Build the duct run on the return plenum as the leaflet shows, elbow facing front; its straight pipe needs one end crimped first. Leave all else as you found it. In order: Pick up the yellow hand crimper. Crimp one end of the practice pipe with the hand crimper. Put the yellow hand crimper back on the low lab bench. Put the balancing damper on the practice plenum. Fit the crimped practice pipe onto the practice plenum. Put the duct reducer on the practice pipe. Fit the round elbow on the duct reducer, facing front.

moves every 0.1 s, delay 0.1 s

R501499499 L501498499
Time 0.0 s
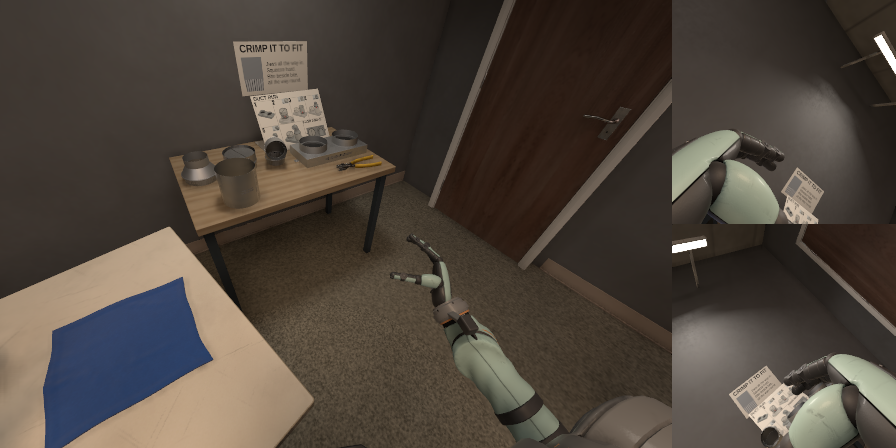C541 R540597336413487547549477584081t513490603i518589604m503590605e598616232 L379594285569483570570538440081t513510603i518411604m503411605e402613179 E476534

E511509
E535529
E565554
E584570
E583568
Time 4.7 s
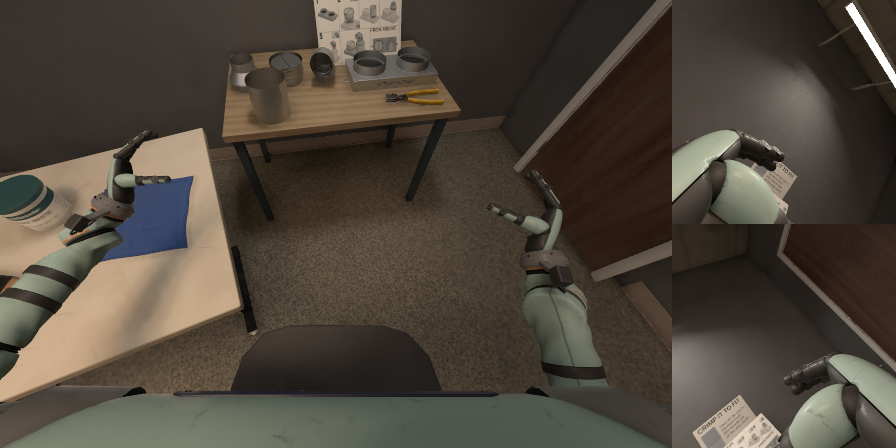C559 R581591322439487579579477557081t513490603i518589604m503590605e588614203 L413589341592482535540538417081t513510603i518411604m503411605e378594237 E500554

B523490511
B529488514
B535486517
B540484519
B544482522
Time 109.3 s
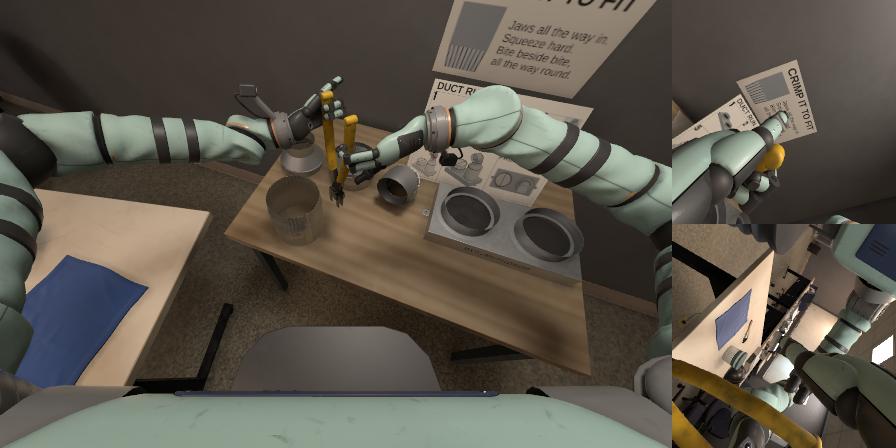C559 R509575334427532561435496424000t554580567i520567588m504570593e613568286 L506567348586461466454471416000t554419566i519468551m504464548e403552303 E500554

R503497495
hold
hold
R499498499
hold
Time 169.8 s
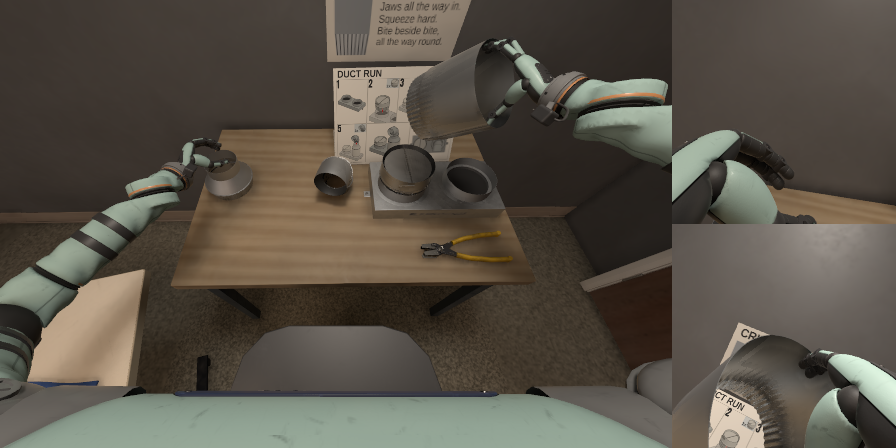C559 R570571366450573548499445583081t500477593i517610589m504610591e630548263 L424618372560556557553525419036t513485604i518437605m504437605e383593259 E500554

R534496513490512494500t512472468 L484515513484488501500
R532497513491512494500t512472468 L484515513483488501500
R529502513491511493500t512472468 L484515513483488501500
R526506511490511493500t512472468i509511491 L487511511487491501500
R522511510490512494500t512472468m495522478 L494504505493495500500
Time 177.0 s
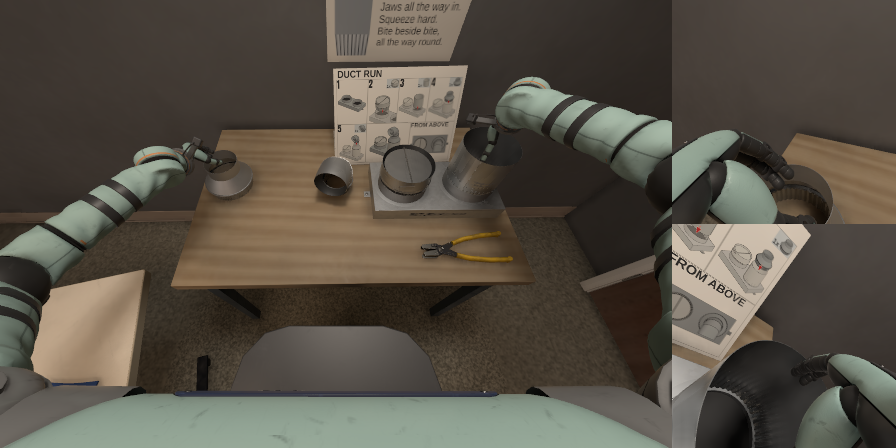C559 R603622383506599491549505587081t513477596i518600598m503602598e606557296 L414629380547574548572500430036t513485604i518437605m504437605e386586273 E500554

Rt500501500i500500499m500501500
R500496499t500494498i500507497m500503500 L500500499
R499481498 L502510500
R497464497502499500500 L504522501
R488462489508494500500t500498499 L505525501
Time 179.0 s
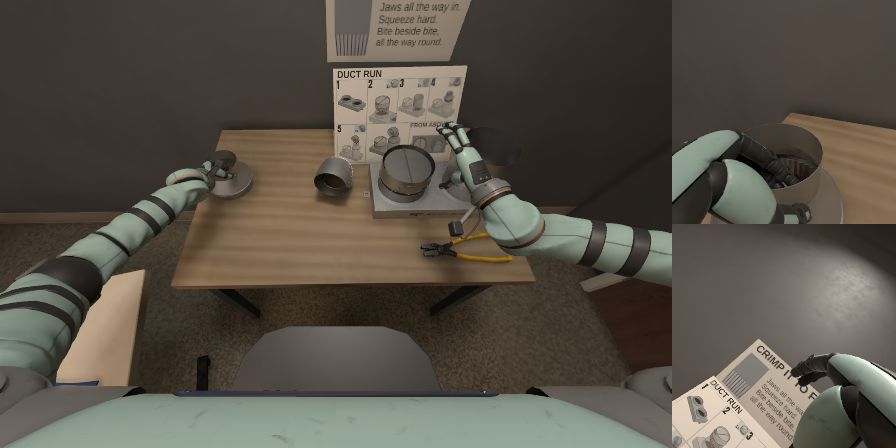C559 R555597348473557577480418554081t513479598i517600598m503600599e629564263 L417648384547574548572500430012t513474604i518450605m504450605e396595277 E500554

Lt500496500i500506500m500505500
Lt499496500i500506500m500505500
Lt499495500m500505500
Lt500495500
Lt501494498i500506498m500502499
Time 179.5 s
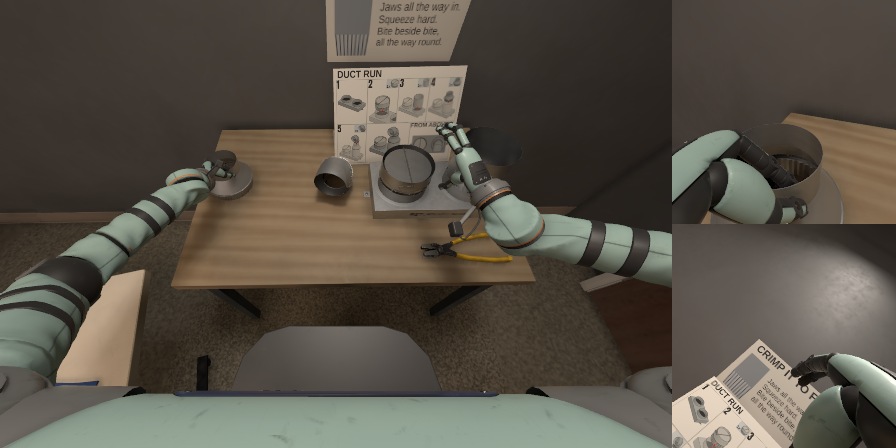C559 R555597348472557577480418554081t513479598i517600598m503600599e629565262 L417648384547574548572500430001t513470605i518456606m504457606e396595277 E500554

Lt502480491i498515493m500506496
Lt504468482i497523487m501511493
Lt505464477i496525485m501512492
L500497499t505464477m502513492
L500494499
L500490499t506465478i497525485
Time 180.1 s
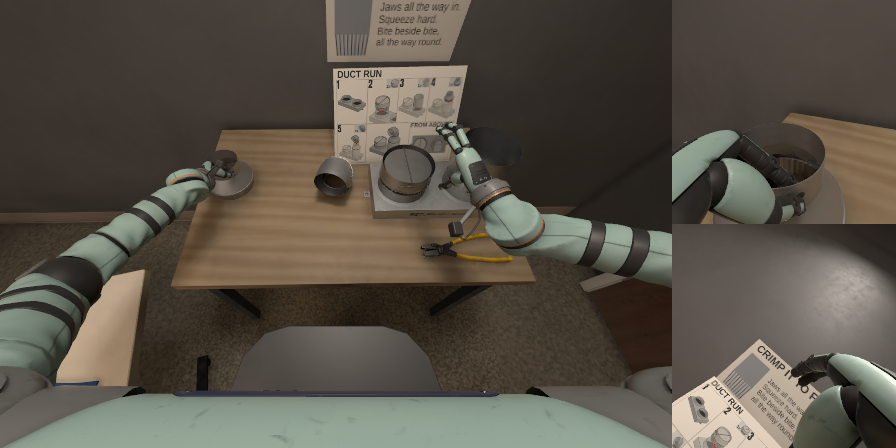C559 R555597348472557577480418554081t513479598i517600598m503600599e629565262 L417648383547574548572500430000t513467604i518459605m503458605e396595277 E500554

L499483499
L500477499
L500475499
L500476499t505466479i497527484
L500483499
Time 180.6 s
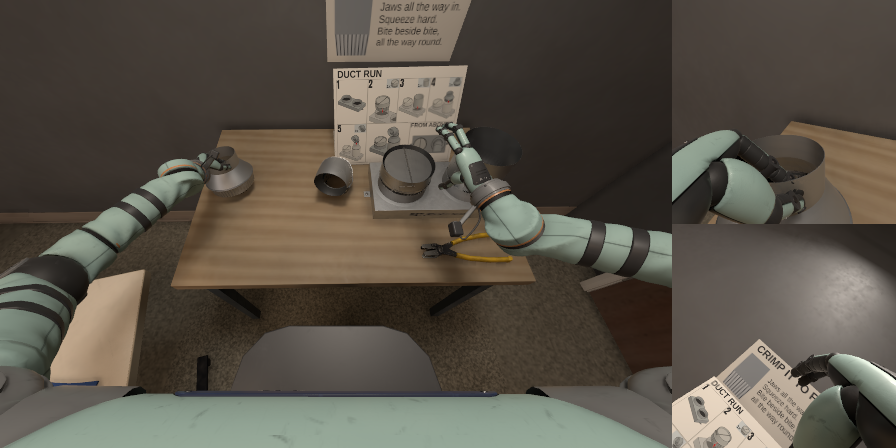C559 R555597348472557577480418554081t513479598i517600598m503600599e629565262 L417639383547574548572499430000t513466604i518457606m503458605e393592276 E500554

hold
hold
hold
L513485494502505501500e494494499
L526472488503509501500
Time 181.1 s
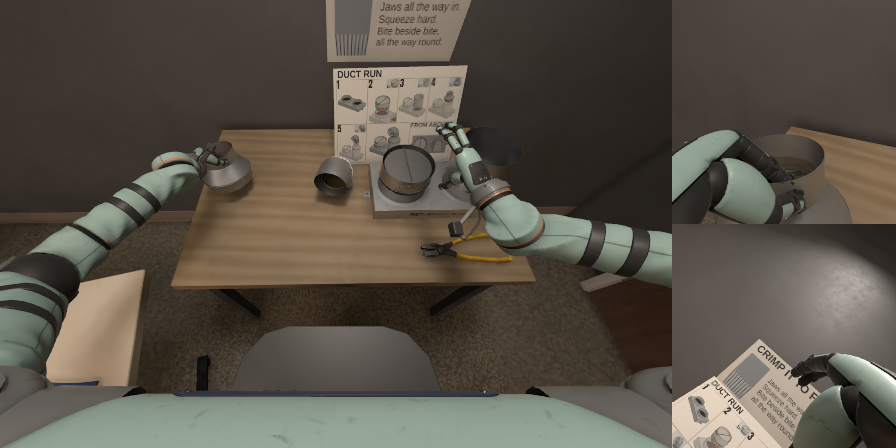C559 R555597348472557577480418554081t513479598i517600598m503600599e629565262 L417636384547574548572499430000t513466604i518458606m503458605e391590276 E500554

L530468486503510501500
L530468486503510501500
L530468486503510501500
L530468486502511501500
L531468487502511501500
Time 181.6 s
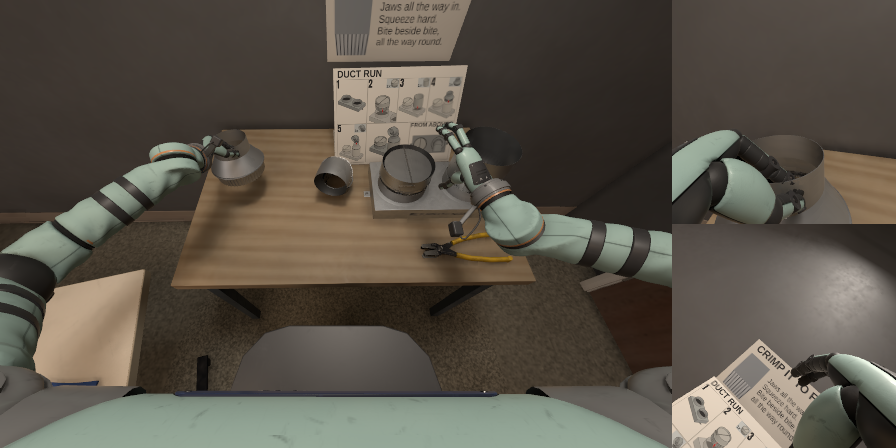C559 R555597348472557577480418554081t513479598i517600598m503600599e629565262 L433620377553573543559505419000t514467604i518458606m503458605e386586274 E500554

L531467487503511501500e496486506
L531468486503511501500e497486507
L531468486503511501500e499487508
L530468486503510501500e500487509
L530468487503510500500
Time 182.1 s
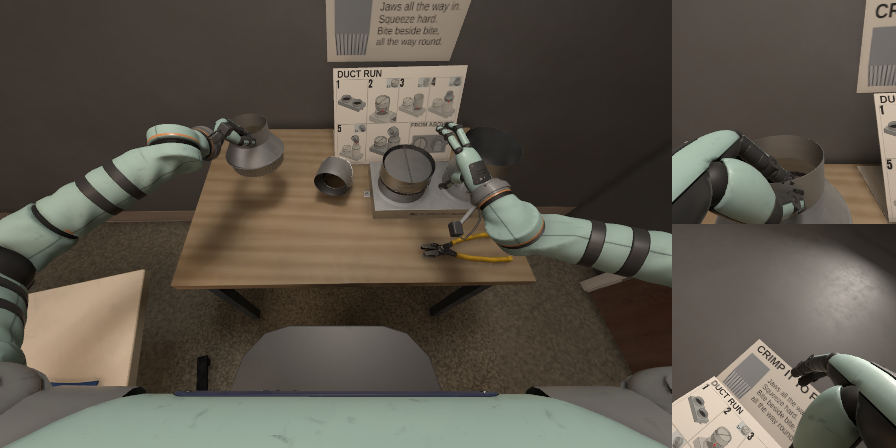C559 R555597348472557577480418554081t513479598i517600598m503600599e629565262 L450604370559573535541510409000t514467604i518457606m503458605e384579277 E500554

L530468487502511500500
L530468487502511501500
L530468486503510501500
L528470487503510501500
L517481492
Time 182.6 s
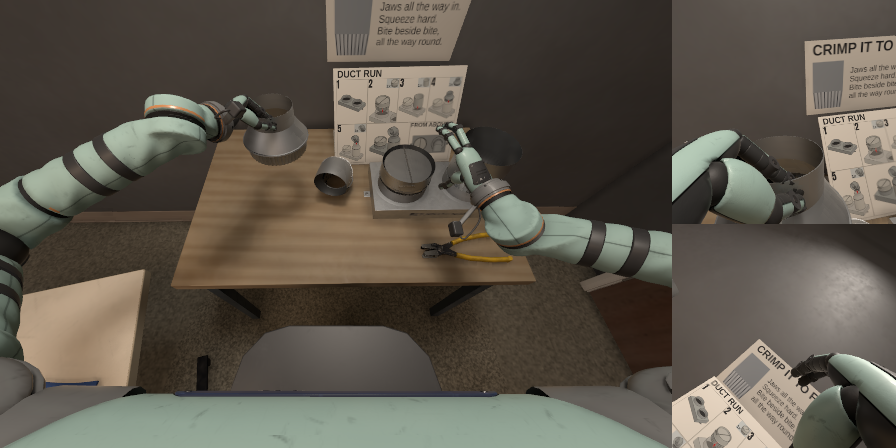C559 R555597348472557577480418554081t513479598i517600598m503600599e629565262 L467587363564572527523515404000t514467604i518458606m503458605e386572283 E500554

L505492496501502500500t503466479i497527483m501512493
hold
L499498499
hold
B500496500
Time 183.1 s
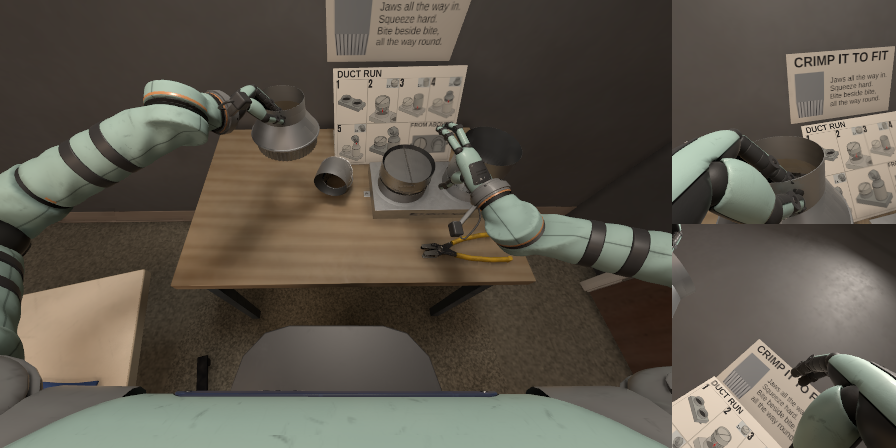C559 R555597348472557577480418554081t513479598i517600598m503600599e629565262 L471583361565572524518516403000t513467604i518458606m504458605e387570285 E500554

B501489500
B502481500
B502474500
B502466500
B503459500
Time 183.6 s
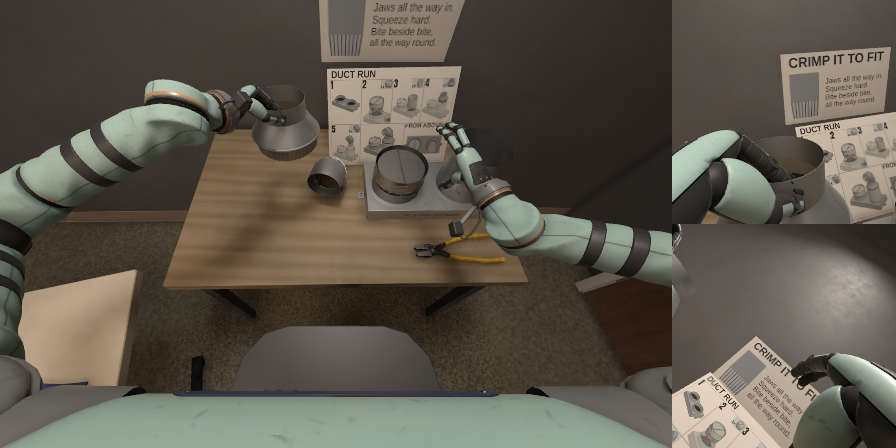C559 R556597348473557577480418554081t513479598i517600598m503600599e630565262 L472583361565572524518516403000t513467604i518458605m504458605e389570286 E500554

B504453500
B504448500
B504442501
B504438501
B505435500
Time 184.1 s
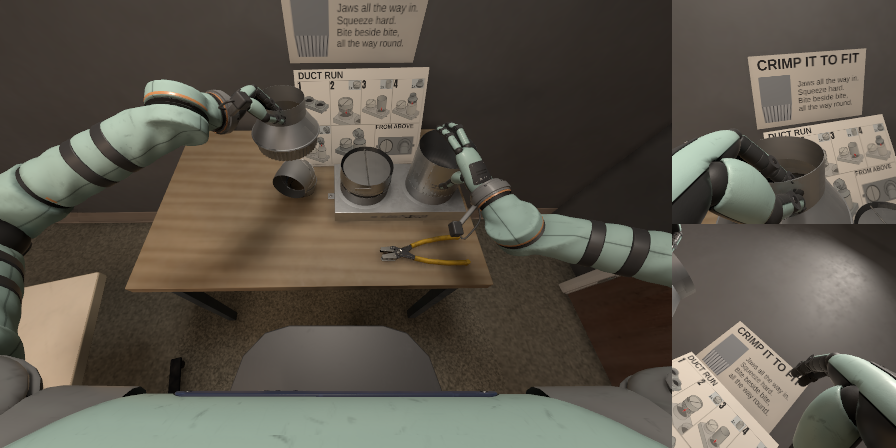C559 R555597348473557577480418554081t513479598i517600598m503600599e630565262 L472583361565572524518516403000t513467604i518458605m504458605e388570285 E500554

B505432500
B505430500
B505430500
B505430500
B505430500
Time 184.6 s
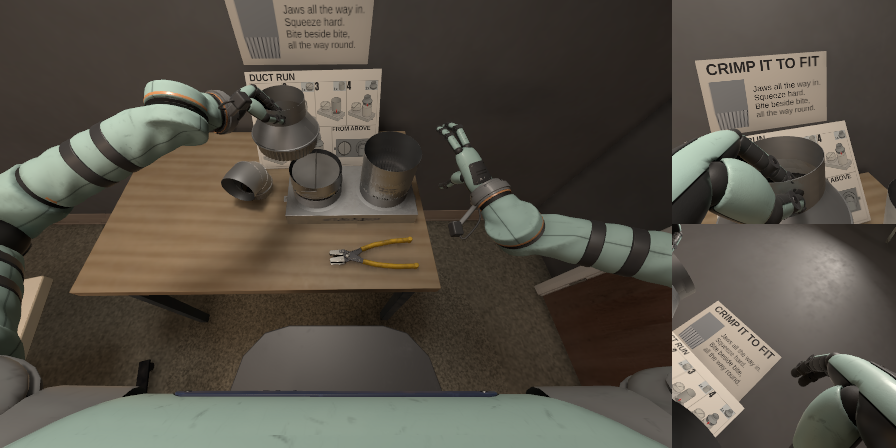C559 R555597348472557577480418554081t513479598i517600598m503600599e629565262 L471583361565572524518516403000t513467604i518458605m504458605e387570285 E500554

B505432500
B505436500
B505439500
B504443501
B504449501
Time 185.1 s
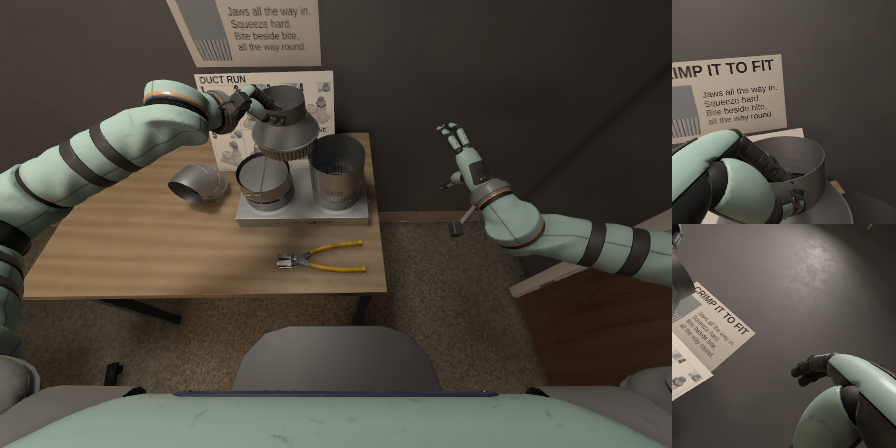C559 R555597348472557577480418554081t513479598i517600598m503600599e628565262 L471583361565572524518516403000t513467604i518458605m504458605e386570285 E500554

B504454500
B503461500
B502468500
B502475500
B501482500
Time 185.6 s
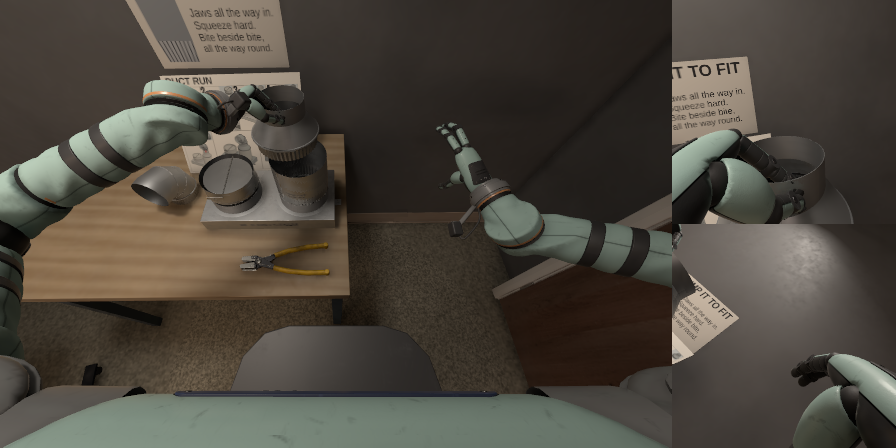C559 R555598348472557577481418554081t513479598i517600598m503600599e628565262 L471583361565572524518516403000t513467604i518458605m504458605e386570285 E500554

B501490500
hold
hold
Lt502467479
hold
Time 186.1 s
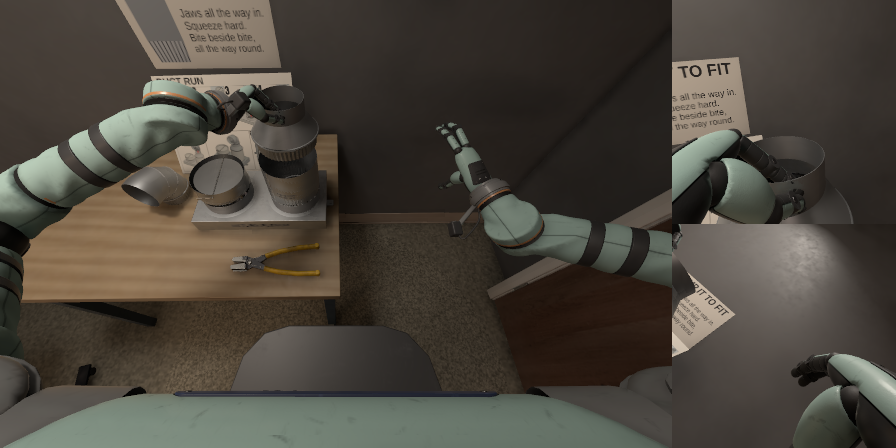C559 R555597348472557577480418554081t513479598i517600598m503600599e629565262 L471583361565572524518516403000t513467604i518458605m504458605e387570285 E500554

hold
L500506498
L498515497
L497519497
L497517497
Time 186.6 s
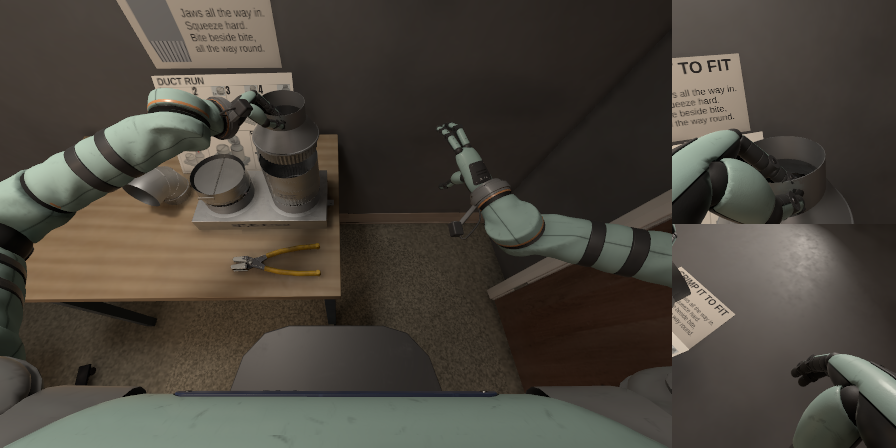C559 R555597348472557577480418554081t513479598i517600598m503600599e629565262 L471586361565572524518516403000t513467604i518458605m504458605e387572284 E500554

L498510498
hold
hold
hold
L499499499
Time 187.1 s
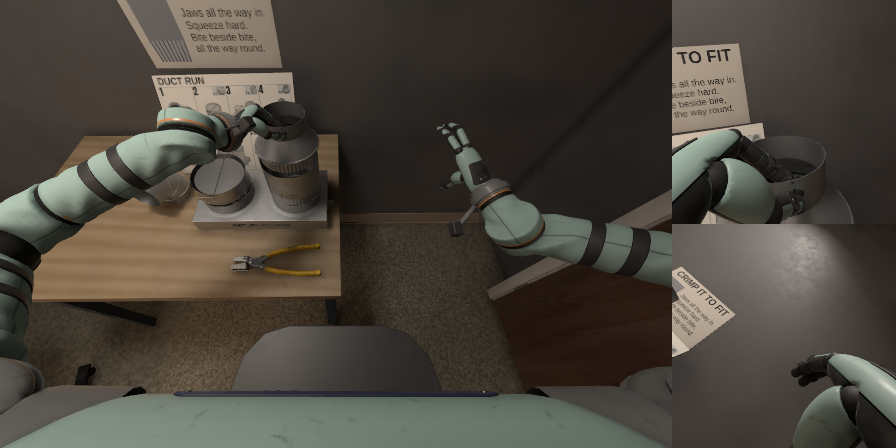C559 R555597348472557577480418554081t513479598i517600598m503600599e629565262 L470592360565572524518516403000t513467604i518458605m504458605e387576283 E500554

L499501498
L499503498
L499503499
L499503499
L500503499
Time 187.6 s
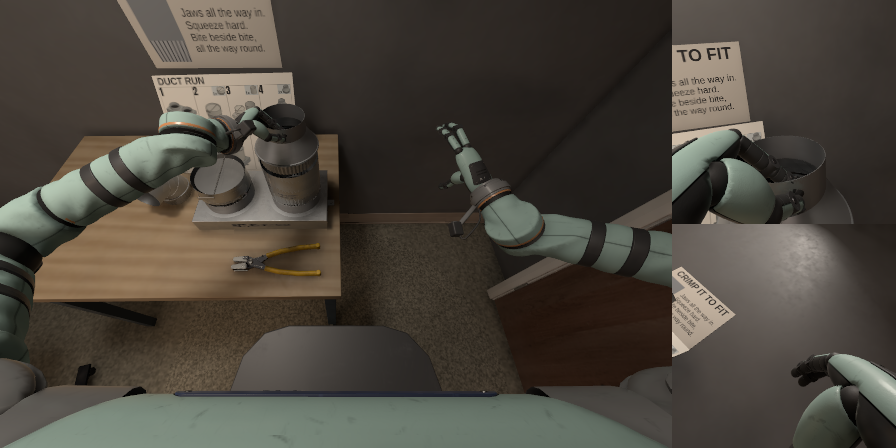C559 R555597348472557577480418554081t513479598i517600598m503600599e629565262 L470594360565572524518516403000t513467604i518458605m504458605e387577282 E500554

L500503500
L500502501
L500502501
L500503499501500500500
L500503498502500500500
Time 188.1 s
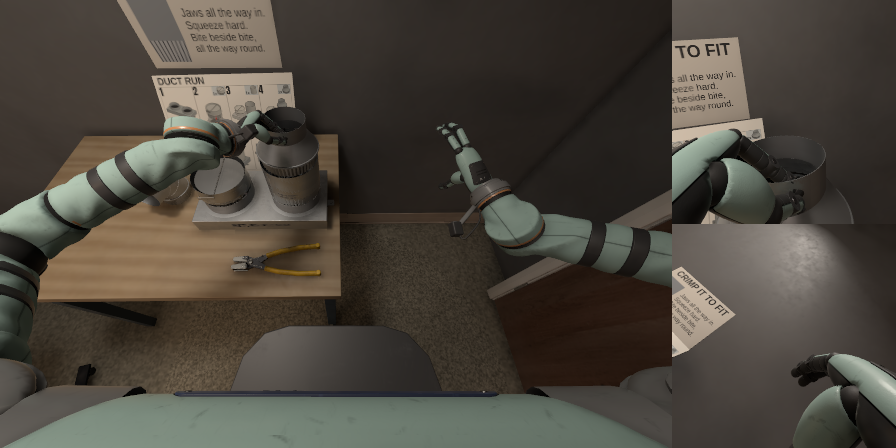C559 R555597348472557577480418554081t513479598i517600598m503600599e629565262 L470596361565572524518516403000t513467604i518458605m504458605e388578282 E500554

L499502496503500499500
L499503496503500499500
L499503496503500500500
L499503496503500500500
L499503497503500499500
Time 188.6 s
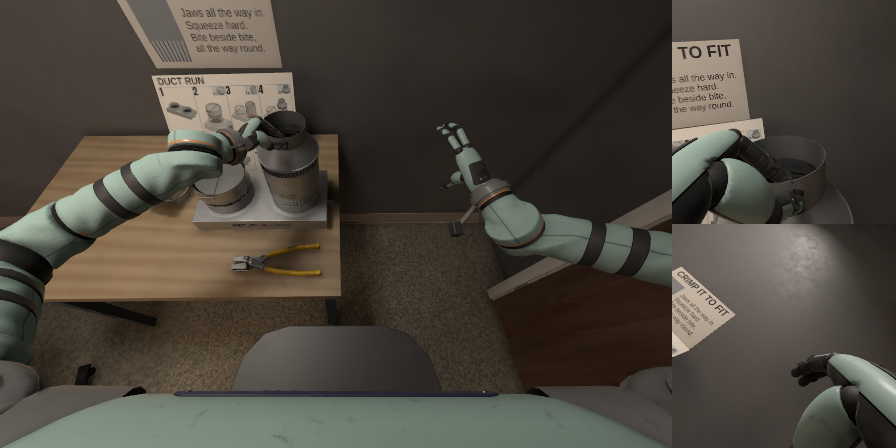C559 R555597348472557577480418554081t513479598i517600598m503600599e629565262 L470599360565571527518520404000t513467604i518458605m504458605e388582279 E500554

L499503497
L500503498
L500503499
L500504499
L500504498
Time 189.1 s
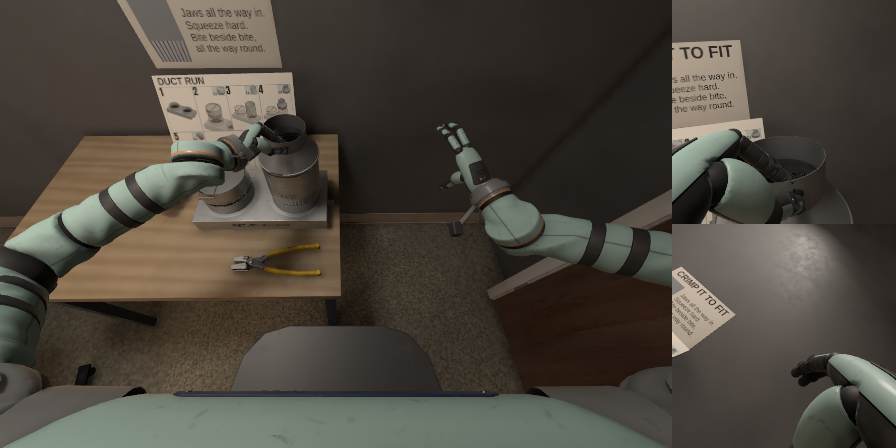C559 R555597348472557577480418554081t513479598i517600598m503600599e629565262 L470601359566570529518522404000t513467604i518458605m504458605e388584278 E500554

L499503498
L499502499
hold
hold
hold
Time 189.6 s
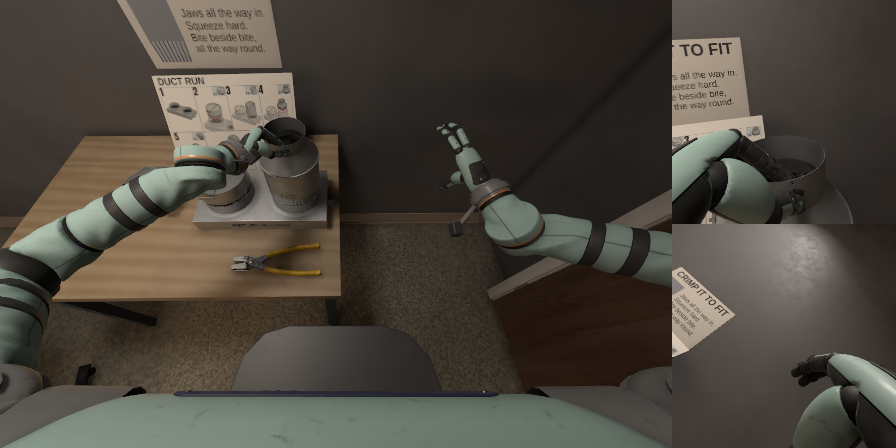C559 R555597348472557577480418554081t513479598i517600598m503600599e629565263 L470603360566570529518522404000t513466603i518458605m504458605e388586277 E500554

L499498499
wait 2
L500499499
Lt502471484i497524486m501511493
Lt500487495i499511495m500505497
Lt500501500i500499500m500499500
Lt500501500
Lt500501500i500499500m500498500
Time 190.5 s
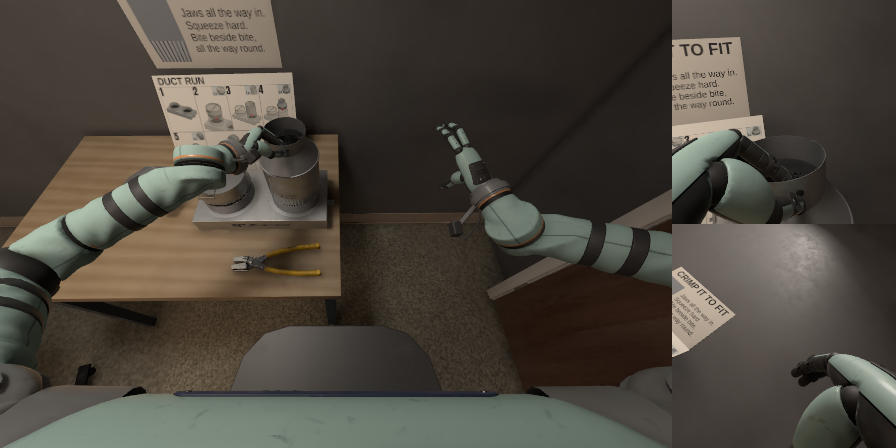C559 R555597348472557577480418554081t513479598i517600598m503600599e629565263 L470603359566570529518522404000t513468604i519457606m503458605e388585277 E500554

Lt500501500i499498500m500498500
Lt500504500i500495500m500495500
Lt499511500i500487499m500489500
Lt500515500i500485499m500486500
Lt500510500m500488500
